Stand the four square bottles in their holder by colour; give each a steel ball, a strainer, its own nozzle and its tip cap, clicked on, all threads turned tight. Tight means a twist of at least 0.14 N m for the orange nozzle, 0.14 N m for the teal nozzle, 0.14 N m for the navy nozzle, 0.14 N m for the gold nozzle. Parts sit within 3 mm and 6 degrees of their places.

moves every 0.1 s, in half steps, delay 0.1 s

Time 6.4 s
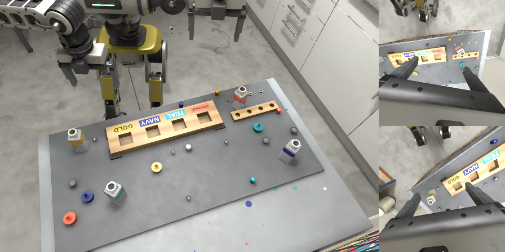C559 R436641370500600500600500496110e368596394 L518618392500600500600500496110e548583455

hold
B500500503
B500500511
B500500522
B500500533
R502500500 L502500502 B500500542
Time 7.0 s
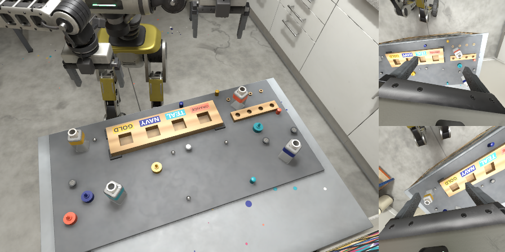C559 R442641370500600500600500502110e373596390 L523618398500600500600500502110e549583462

B500500551
R502500500 B500500560
L502500500 B500500567
B500500572
B500500576
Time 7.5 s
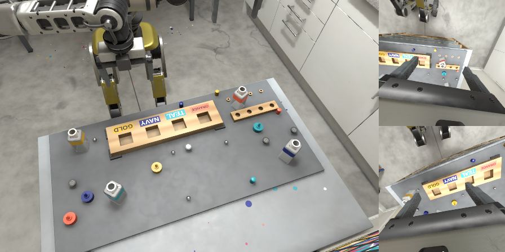C559 R465641375500600500597500524110e393596378 L537618420500600500597500524110e548583489

B500500579
L500500502 B500500580
B500500580
B500500577
B500500573
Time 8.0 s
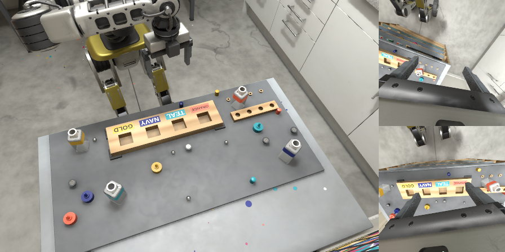C559 R489641387500600500587500549110e417596372 L547618450500600500587500549110e541584516

B500500568
B500500562
L500500498 B500500555
B500500546
B500500536
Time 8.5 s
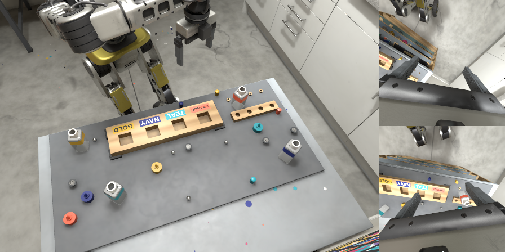C559 R508641404500600500572500569110e445596371 L549618479500600500572500569110e524583544

B500500525
B500500514
R498500498 L501500496 B503500505
B514500500
L500500498 B528500499
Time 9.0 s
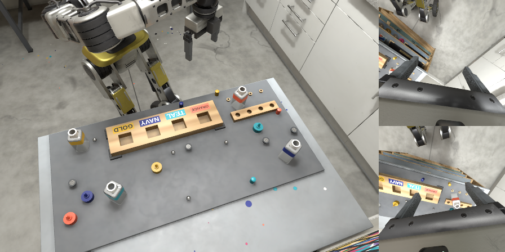C559 R512641406500600499568500573110e451596370 L549618483500600500568500573110e522583546

B537500500
B535500500
B522500500
B507500497
B499500487
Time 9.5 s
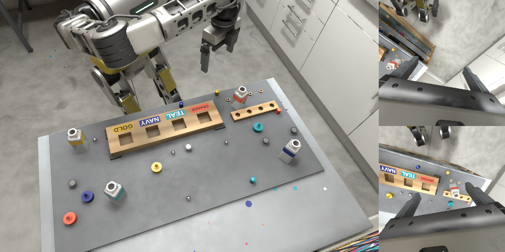C559 R523641396500600500569500573110e461596360 L560618473500600500569500573110e533583537

B498500472
L501500496 B499500457
R499500496 L501500494 B500500445
B500500436
B500500430
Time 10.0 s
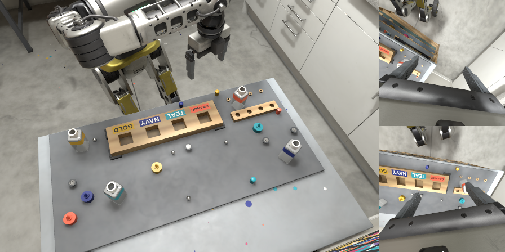C559 R510641384500600500580500560110e443596359 L560618454500600500580500560110e544583521

B500500427
B500500427
B500500432
B500500440
B500500450
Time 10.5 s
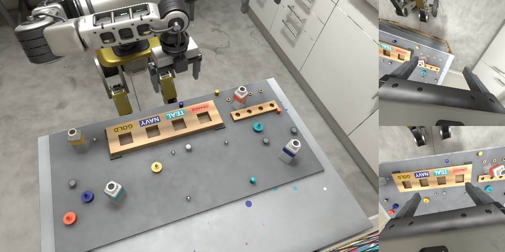C559 R490641371500600500592500540110e422596362 L555618426500600500592500540110e554583498

B500500462
B500500476
R502500500
L502502502
hold
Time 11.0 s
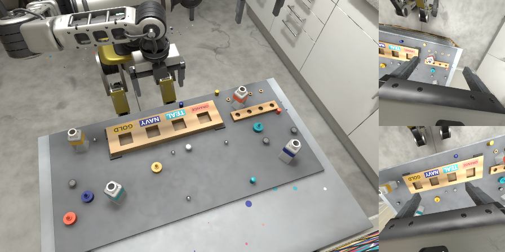C559 R482641367500600500595500530110e410596365 L551618416500600500595500530110e558583485

hold
R500500500
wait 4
L502500500
L504502499496502499500
L509502498494502499500
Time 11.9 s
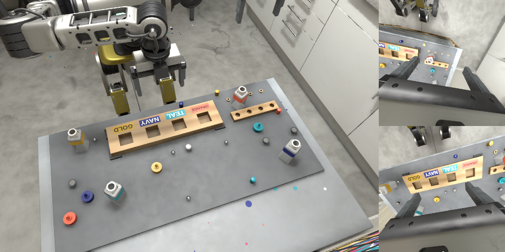C559 R482641367500600500595500530110e410596365 L551618416500600500595500530110e558583485

L511504498492502498500e501508513
L513504499490504498500e501508515
L515504497490504498500e503512517
L519506496488506499500e504518517
L522508492484506497500e506522520
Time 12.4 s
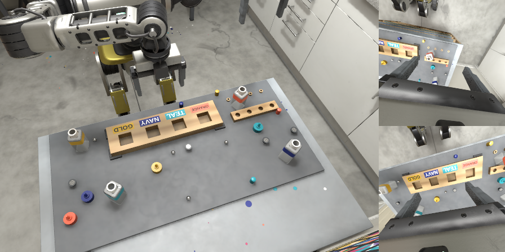C559 R482641367500600500595500530110e410596365 L555619415501600491596501527110e559587489

L522508492482508496500e508524520
L522508490482510496500e508528520
L523508489481512494500e508530520
L524510485479512491500e510534521
L523508480477514491500e510536519
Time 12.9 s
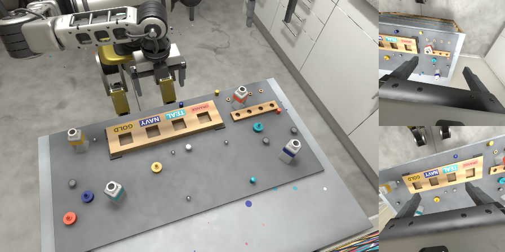C559 R482641367500600500595500530110e410596365 L561621412504597474598501518110e562595495

L521508478475516491500e511542515
L520508474476518489500e514546513
L517504469474522486500e515546507
L512502462473524484500
L505500456471524482500
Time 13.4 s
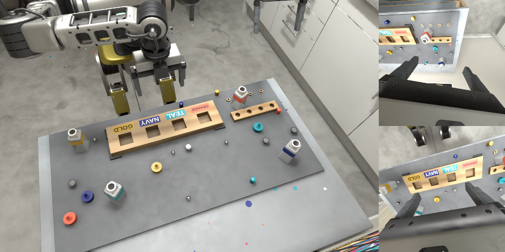C559 R482641367500600500595500530110e410596365 L566623406506589454600494503110e565604497

L500494453472526480500e516546493
L493488447470530477500e517546487
L484482441469532473500e519546479
L476476440467532471500e518542473
L466466438466534466500e517534467
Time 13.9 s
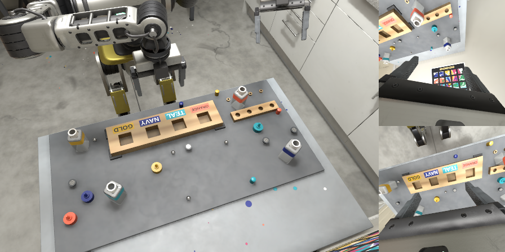C559 R482641367500600500595500530110e410596365 L565621393507571430594472482110e569617494

L457456434463536463500e518526463
L448444428457534460500e515522456
L443424422447530460500e514518454
L446414425439524469500e511512459
L460418438439518481500e506508473
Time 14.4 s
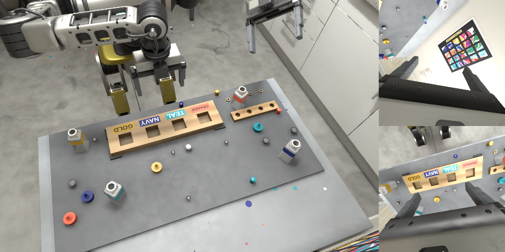C559 R482641367500600500595500530110e410596365 L553607374501537407570433474110e574624483

Re500500502 L473430453444514494500e503500488
L478444469448516503500
L476448480450522506500
L467470491460528506500
L461486500467534503500
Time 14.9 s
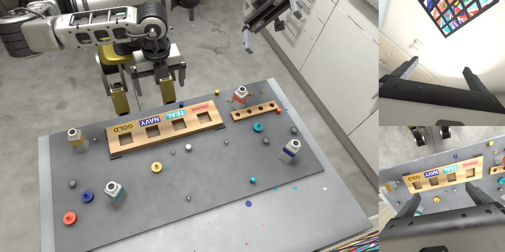C559 R482641367500600500595500530110e410596366 L543589362484485403563423502110e575626478

L449496510472540498500
L439508518478544495500
L428520523484550488500
L416534527490554479500
L413542526496554471500
